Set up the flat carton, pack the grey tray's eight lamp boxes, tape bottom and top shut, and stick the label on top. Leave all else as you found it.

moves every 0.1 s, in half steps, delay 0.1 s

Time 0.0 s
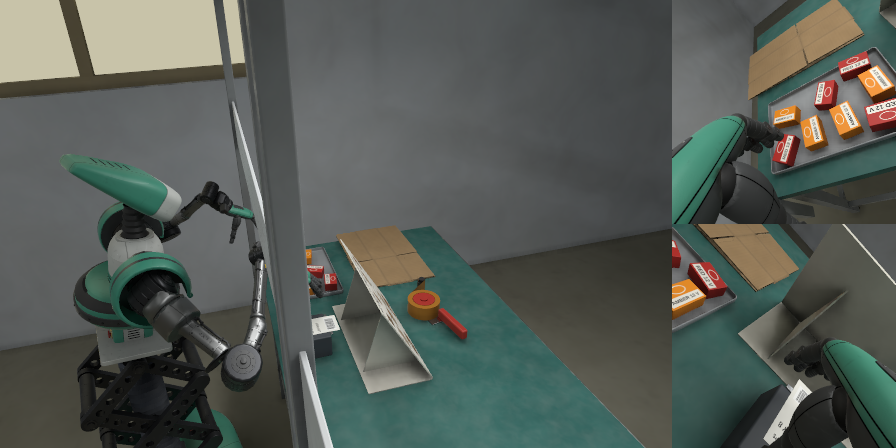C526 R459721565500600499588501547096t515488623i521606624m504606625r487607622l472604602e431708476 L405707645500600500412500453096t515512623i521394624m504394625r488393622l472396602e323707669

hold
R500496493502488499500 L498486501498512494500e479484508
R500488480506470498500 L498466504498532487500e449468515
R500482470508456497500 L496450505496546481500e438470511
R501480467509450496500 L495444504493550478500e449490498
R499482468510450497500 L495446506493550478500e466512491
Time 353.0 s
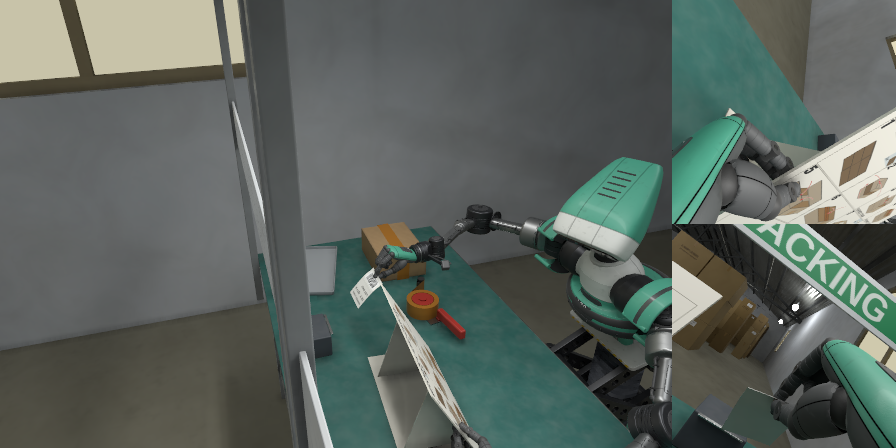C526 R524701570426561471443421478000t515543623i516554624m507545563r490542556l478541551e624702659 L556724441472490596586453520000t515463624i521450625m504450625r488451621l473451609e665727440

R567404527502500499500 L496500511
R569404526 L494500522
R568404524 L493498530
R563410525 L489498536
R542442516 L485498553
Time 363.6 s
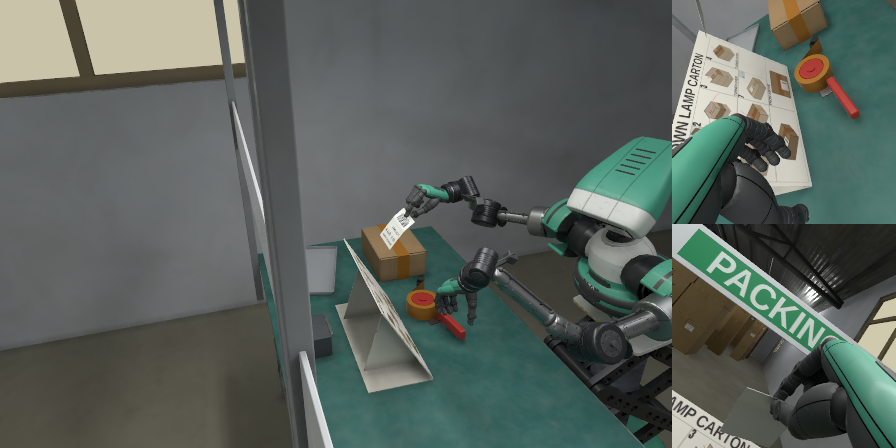C526 R544660578427562472442421477000t516543623i517554624m507545563r490543556l478541551e628699658 L571695506511599494545490411051t515486625i521421625m504420625r487421622l472418610e639694472

B499497501
B499492501
B499486502
B498481503
R499500506 B497476504
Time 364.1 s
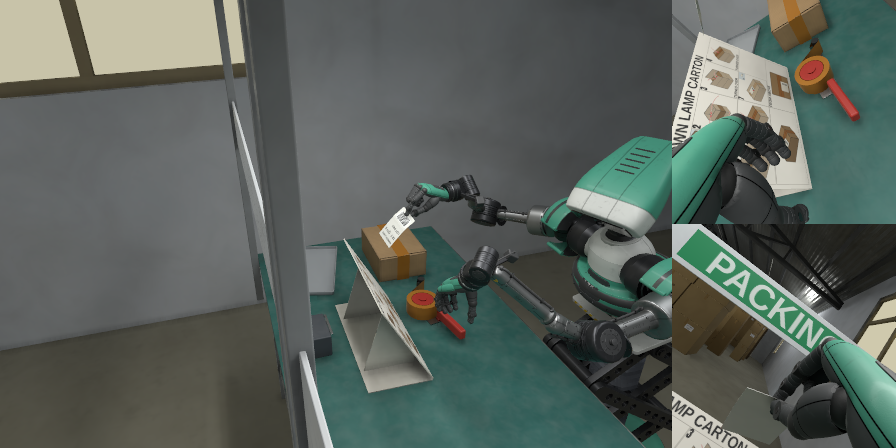C526 R545659580427562472443421477000t516543623i517554624m507545563r490543556l478541551e628699661 L571695508511599495545490411051t515486625i521421625m504420625r487421622l472418610e639693474

B497471505
B497465506
B496460507
B496455507
B496451508
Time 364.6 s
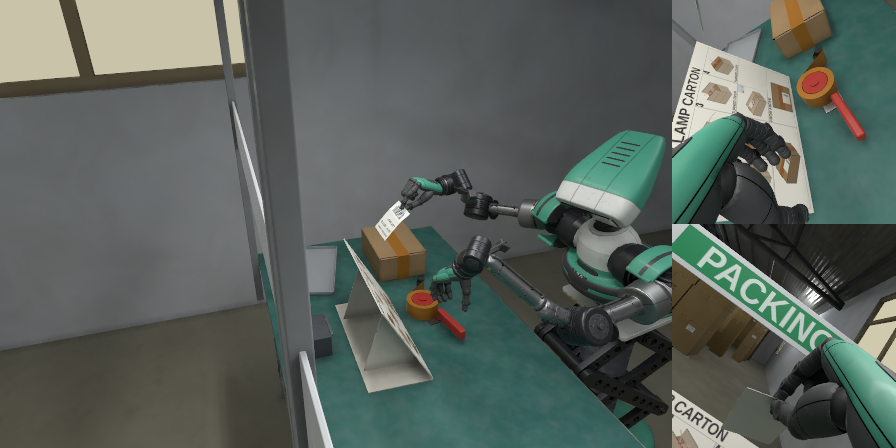C526 R542659593427562470443421476000t516543623i517554624m507545563r490543556l478541551e624699675 L570695521511599495547490412051t515486625i521421625m504420625r487421622l472418610e639693489

B495447509
B495444509
B495441510
B494439510
B494436511
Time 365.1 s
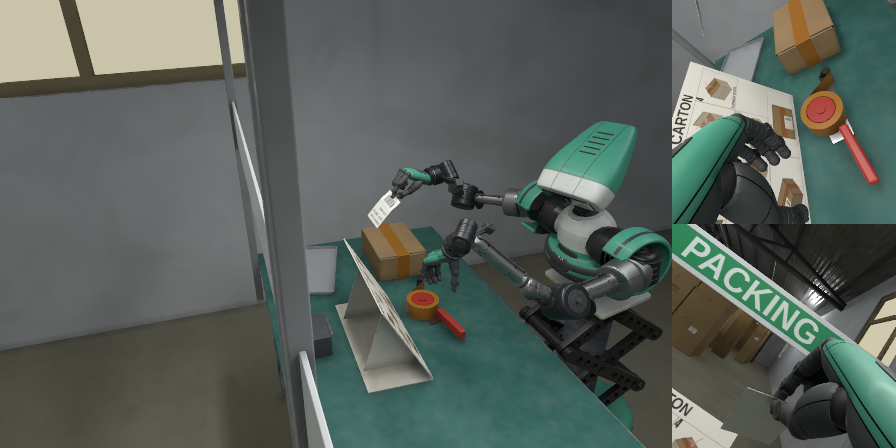C526 R536659618428562467444421474000t516543623i517554624m507545563r490543556l478541551e614699705 L567695547511599495550490414051t515486625i521421625m504420625r487421622l472418610e637693520

B494434511
B494433511
B494433511
B494432511
B494432511
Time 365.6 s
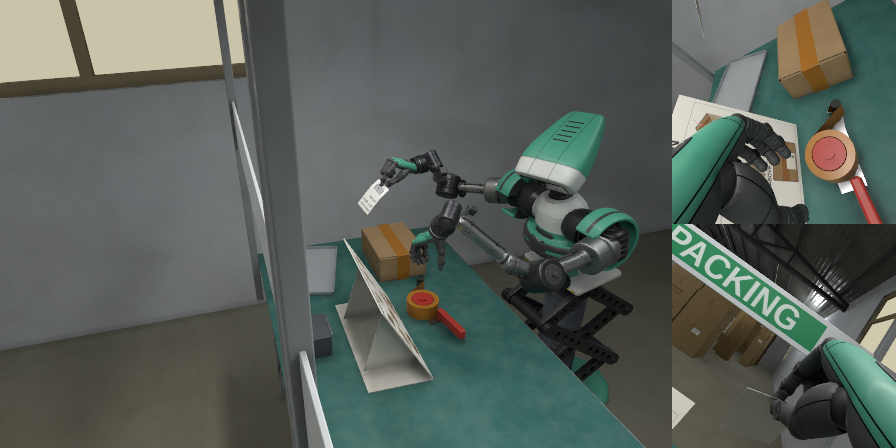C526 R529659645430562465445421472000t516543623i517554624m507545563r490543556l478541551e604699735 L562695575511599495553490416051t515486625i521421625m504420625r487421622l472418610e633693551

B494433511
B494435511
B494437510
B494439510
B495441510
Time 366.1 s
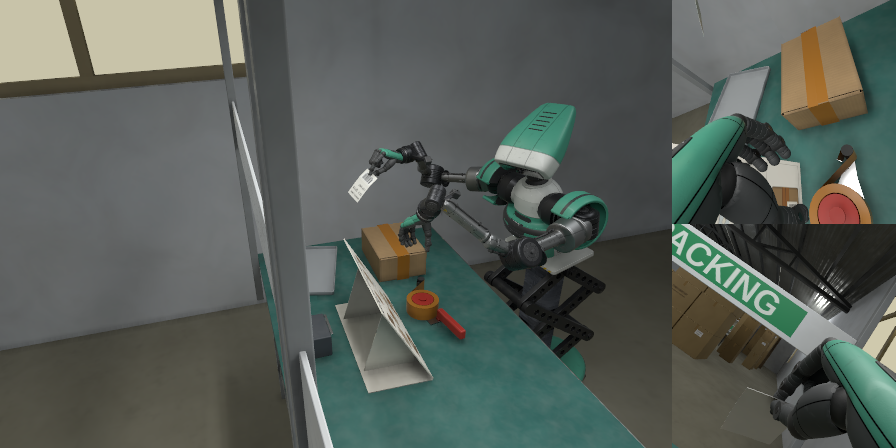C526 R521659671431562462446421470000t516543623i517554624m507545563r490543556l478541551e592699764 L557695603512599496556490418051t515486625i521421625m504420625r487421622l472418610e629693581

B495444509
B496448508
B495452508
B496456507
B496461507
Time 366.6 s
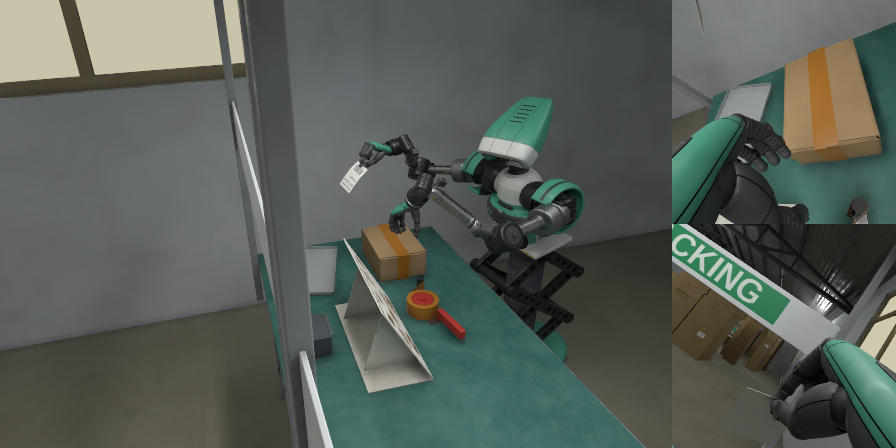C526 R514660692432562460447421468000t516543623i517554624m507545563r490543556l478541551e582699786 L552695625512599496559490420051t515486625i521421625m504420625r487421622l472418610e624693604

B497466506
B497470505
B498476503
B498482503
B499488502
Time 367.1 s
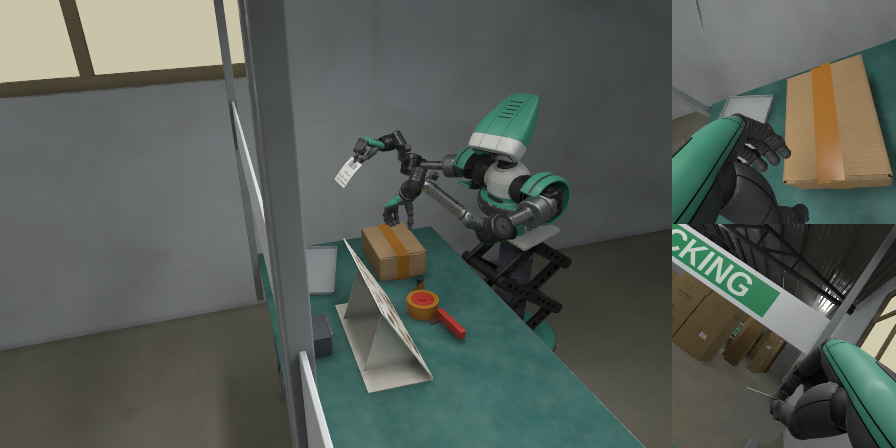C526 R509660705433562459448421468000t516543623i517554624m507545563r490543556l478541551e577699798 L548695638512599496560490421051t515486625i521421625m504420625r487421622l472418610e622693617

B499493501
hold
hold
hold
hold
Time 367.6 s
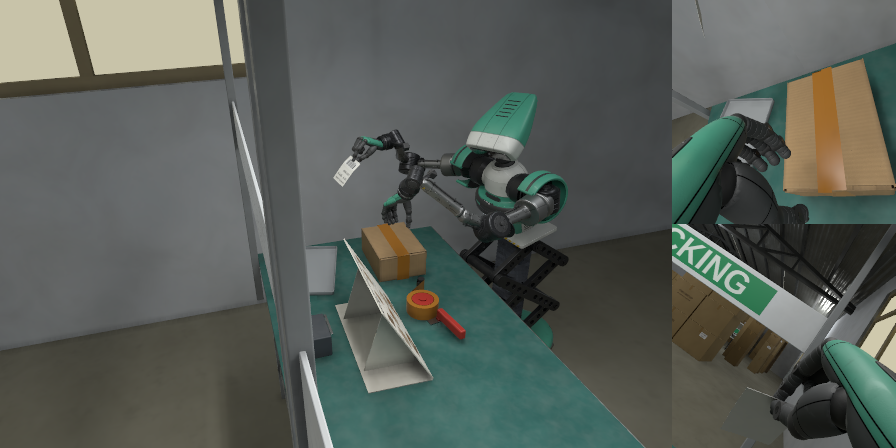C526 R509659706433562458448421467000t516543623i517554624m507545563r490543556l478541551e576699800 L548695640512599496560490421051t515486625i521421625m504420625r487421622l472418610e621693619

hold
R510514487498478501500 L500506500t500502500i500498500m500498500r500498500l500498499
R521528472497456502500 L500512497t500507500i500492500m500493500r500492500l500492499e506504491
R527536465496446501500 L499516496t500513500i500487500m500487500r500487500l501489498e509504488
R525536464496444501500 L499516496t500516500i500484500m500484500r500484500l500487497e509502488
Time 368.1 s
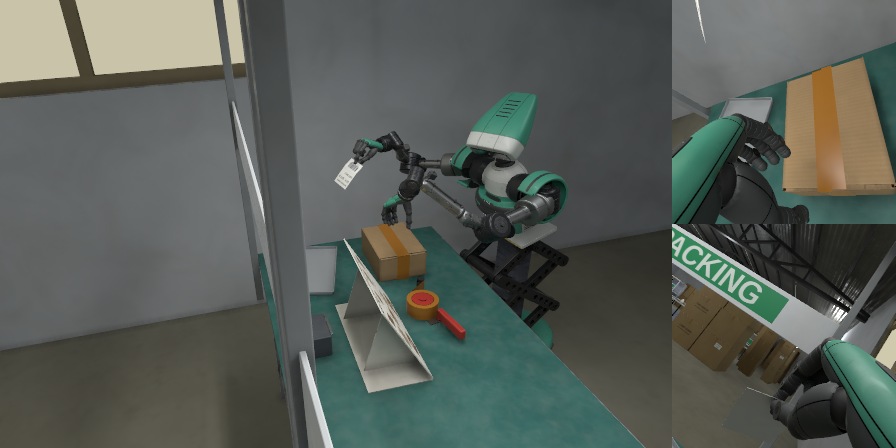C526 R512663702442561446455420459000t516543623i517554624m507545563r490543556l478541551e579700804 L548697639512599496560490421059t515490625i521416625m504416625r487416622l472413609e622694617

R524538465494444502500 L499518496t500518499i500484500m500482500r500484500l500488495
R522542466494444502500e498534487 L502518496t500514498i500488500m500485500r500486500l500489495
R519548466493446500500e487562460 L500518497r500490499l500493496
R520554463493444500500 L498516497500502500500i500496499
R521558462494444502500 L499516496
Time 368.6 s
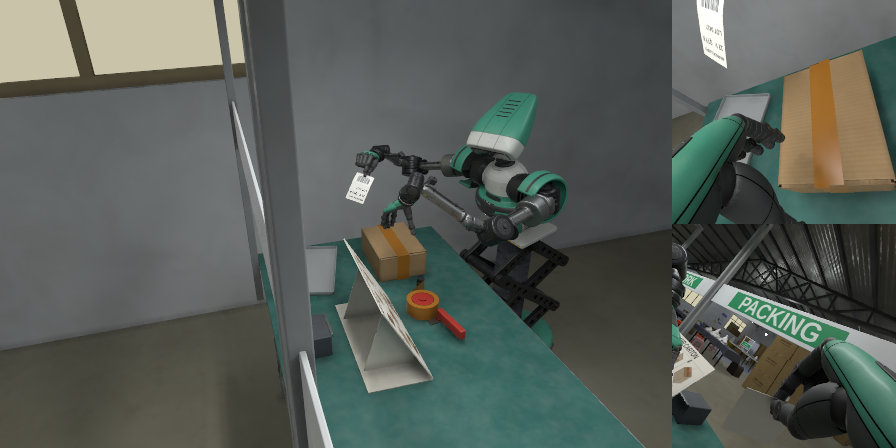C526 R518673693470558424477419447000t516543623i517554624m507545563r490543556l478541551e579706802 L548701639512599496560490421096t515511623i521397625m504394625r487395622l473398604e624696616

R524564462494444502500 L500516497
R523570461494444502500 L499516496498500501500
R522574459494444502500 L499516496
R522576459495444504500 L501518494
R523572461497448502500 L502516496
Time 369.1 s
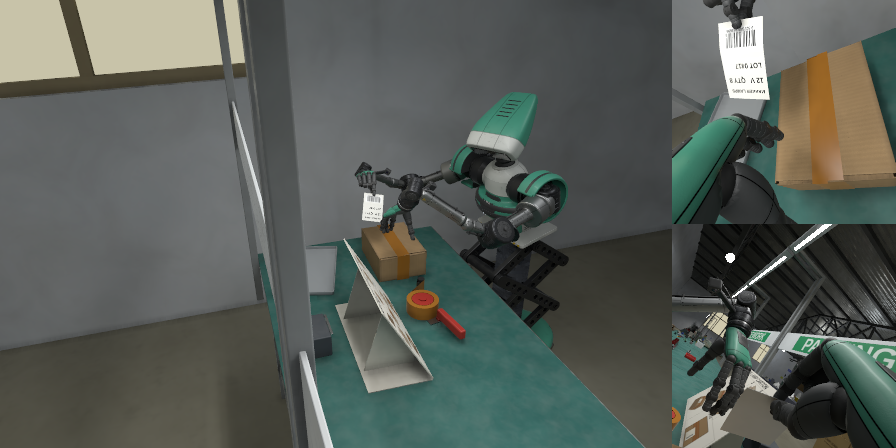C526 R526692682513553416507415448000t516543623i517554624m507545563r490543556l478541551e575723777 L547706638511599496559490420096t515512623i521394624m504394625r487393621l473398603e625699615

R515546474498468501500 L502510499
R507516490
R501500502500498500500
hold
L500498500
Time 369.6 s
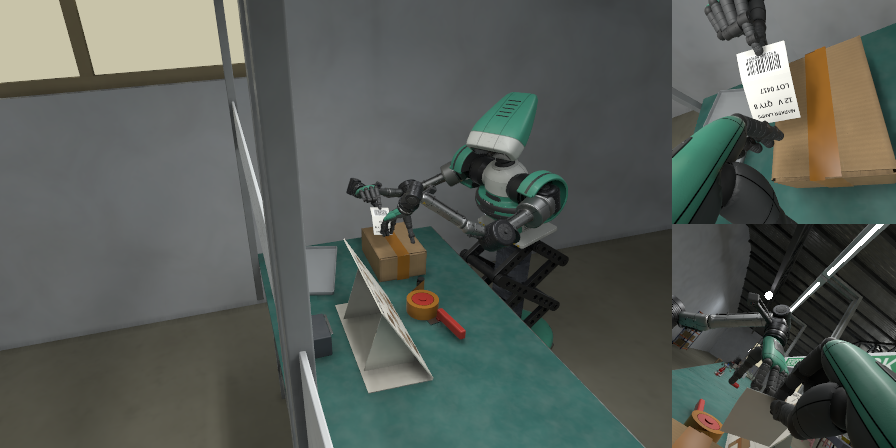C526 R529699678529551419518414452000t516543623i517554624m507545563r490543556l478541551e573723769 L548707637511599496559490420096t515512623i521394624m504394625r487393621l472398603e625700615

hold
hold
hold
hold
hold
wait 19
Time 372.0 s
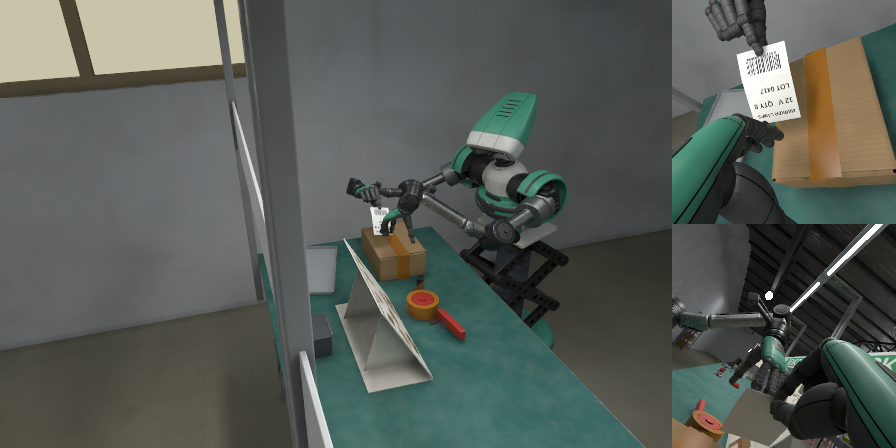C526 R529699678529551419518414452000t516543623i517554624m507545563r490543556l478541551e573723769 L548707637511599496559490420096t515512623i521394624m504394625r487393621l472397603e625700615

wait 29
R499528506e503508508 L501500502
R496556511e510516510 L502500503500500497500
R494568512e512522509 L502500503
R496556511
R498554514 L501502504
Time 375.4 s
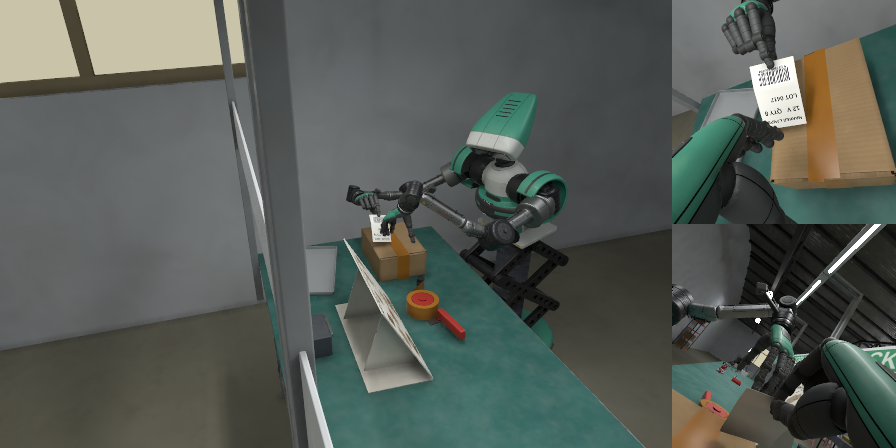C526 R528711680529551419517414452000t516543623i517554624m507545563r490543556l478541551e575727771 L548708638513599496559489420096t515512623i521394624m504394625r487393621l472397603e625700615

R497550517 L498502511
R496550518 L496510528
R496548518 L494516542
R498538514 L491526552
R500528510 L489534556
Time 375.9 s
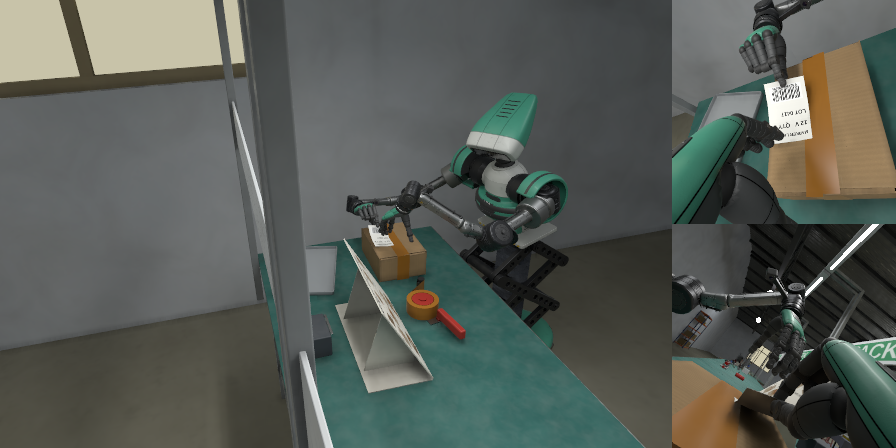C526 R527724684529551419517414452000t516543623i517554624m507545563r490543556l478541551e578730772 L546711645513599496559489420096t515512623i521394624m504394625r487393621l472397603e623702618

R501514504 L491540552
L492544543
L496546528
R500498500 L498542514
L500534503
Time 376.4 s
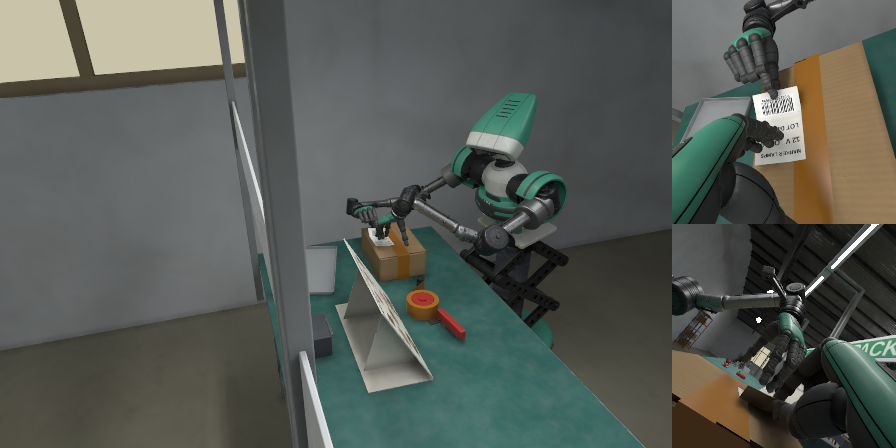C526 R527725685529551419518414452000t516543623i517554624m507545563r490543556l478541551e578731772 L544722655513599496559489420096t515512623i521394624m504393625r487393621l472397603e623709621

L500528500
L502516499
hold
hold
hold
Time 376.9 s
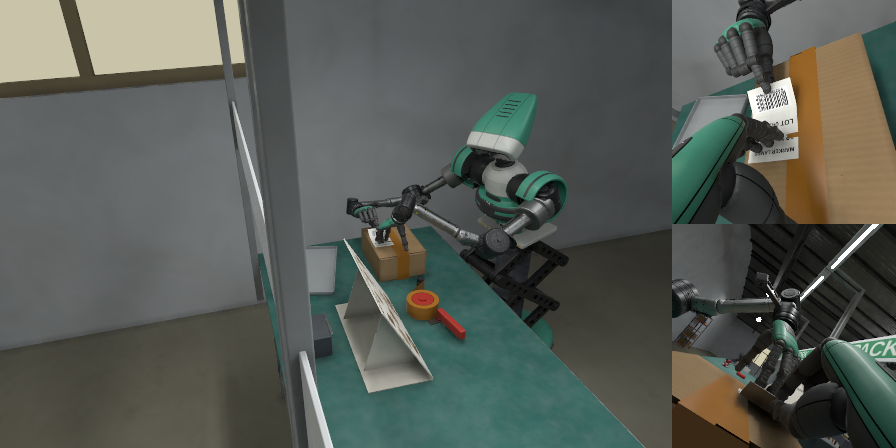C526 R528725685529551419518414452000t516543623i517554624m507545563r490543556l478541551e578731772 L544725655511599496559490420096t515512623i521394624m504393625r487393621l472397603e624711621

Lm500501501
hold
hold
hold
hold
hold
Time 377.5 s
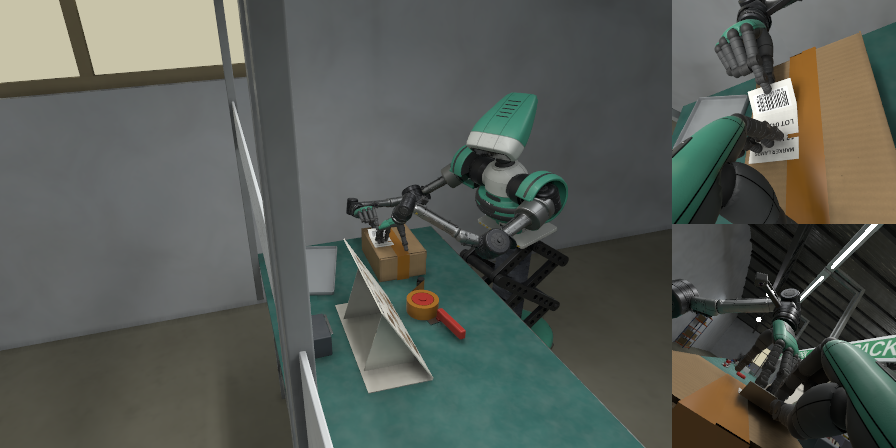C526 R528725685529551419518414452000t516543623i517554624m507545563r490543556l478541551e578731772 L544725655511599497559491420096t515512623i521394624m504393625r487393621l472397603e624711620

Lm499501501
hold
hold
Rt501505498i501493497 L500512500
R500498500t500501500i500498500 L500516500
Rt500499500i500501500 L500520497m500501500
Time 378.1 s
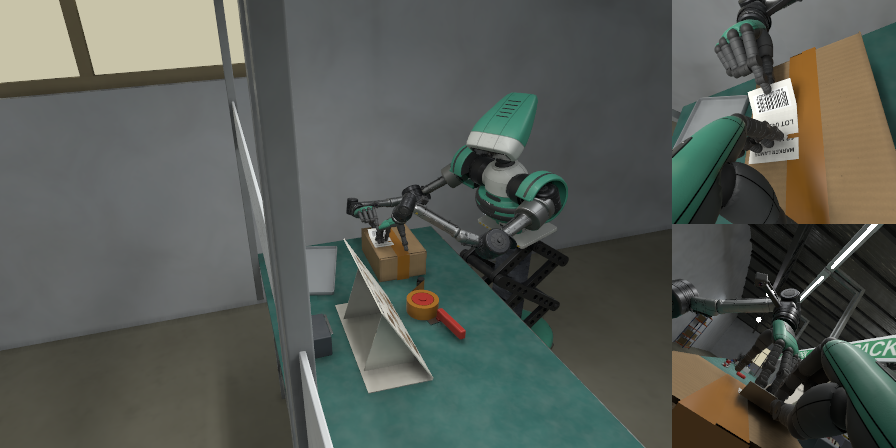C526 R528725685529551419518414452000t516542623i517553624m507545563r490543556l478541551e578731772 L544725655511599497559491420096t515512623i521394624m504394625r487393621l472397603e624712620

R499498498t500499500i500502500 L500520497
R497498500t501498500i500502500 L500520497496500495500m500500501
R497498500t501497500i500503500
R497498502t500492500i499505500m500500502r500499502l500499502
R496498505t500491500m500499505r501497503l501497503
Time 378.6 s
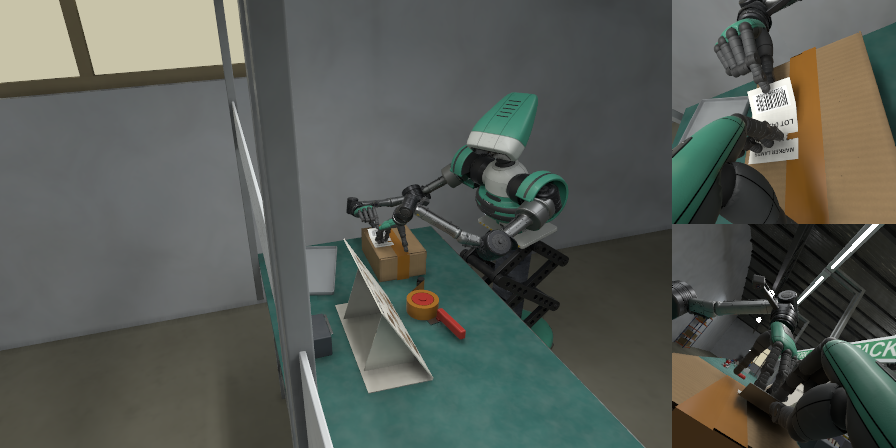C526 R528725685529551419518414452000t516539624i517556624m507545563r490543556l478541551e578730772 L544726655509600498560493420096t515512623i521394624m504394624r487393621l472397603e625712620

R496498511t500490501i499504501m500499504r500499505l501498505
R495496516t499493500i499503501m499499507r500499503 Lm499501502
R493496520m499500504r500500502
R493496520t500498500m500501504r500500502l500500502
R492498523m500500502r500500502 Lm499506503
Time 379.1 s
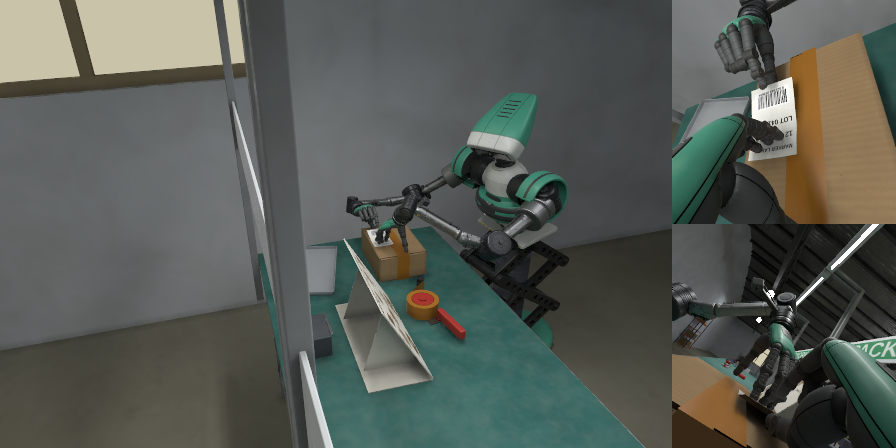C526 R527724687529551419518414452010t514528624i516562625m506543571r490541561l479539556e578730773 L544726655509600498559493420096t515512623i521394624m504389624r487393621l472397603e625713620

R494500522t501503500m500500502r500500502l500500502 Lm499508503
R493500520t500504500m500500502r500500502 Lm499508503
R492496523m500500502r500500502l501500502e499492516 L500518497494500492500m499508502
R491494532r500500502e498490521 Lm499509502
R492492536l500500501e500490520 Lm499510502
